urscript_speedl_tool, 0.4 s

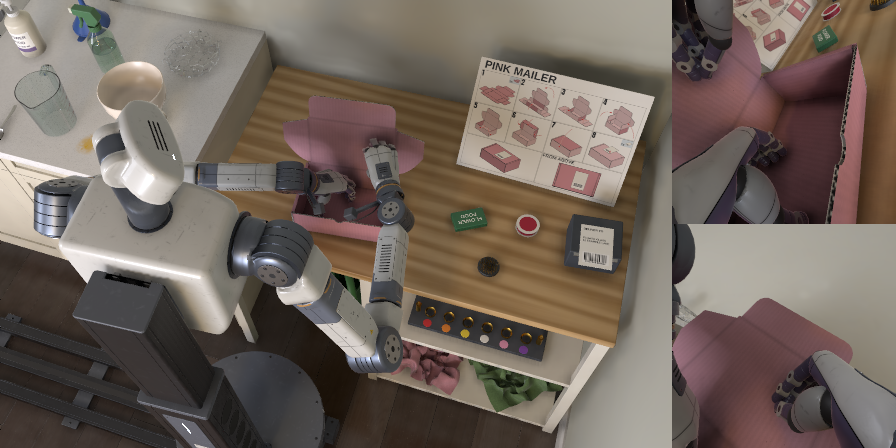R -14 1438 1090, -15 62 77, -12 -79 61, 0, tips 14 43 123, 22 52 126, 4 53 124, -12 49 121, -28 53 109. L -108 1582 1037, 1 100 1, -85 1 -53, 73, tips 15 -2 124, 21 -90 125, 4 -89 125, -13 -91 121, -28 -93 108. Base. Camera 2399, -6 85 52, 100 7 0

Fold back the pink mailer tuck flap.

speedl(in_tool([0.045, -0.020, -0.112, 0.12, -0.01, 0.04]), a=5) # right
rq_move(254) # right
set_thumb([0.000, 0.000, 0.000]) # right
set_index([0.000, 0.000, 0.000]) # right
set_middle([0.000, 0.000, 0.000]) # right
set_ring([0.000, 0.000, 0.000]) # right
set_little([0.000, 0.000, 0.000]) # right
speedl(in_tool([0.000, 0.000, 0.000, 0.00, 0.00, 0.00]), a=5) # left
rq_move(62) # left
set_thumb([0.000, -0.003, 0.001]) # left
set_index([0.000, 0.003, 0.003]) # left
set_middle([0.000, -0.003, 0.002]) # left
set_ring([0.000, 0.000, 0.000]) # left
set_little([0.000, 0.000, 0.000]) # left
set_base([0.000, 0.000, 0.000])
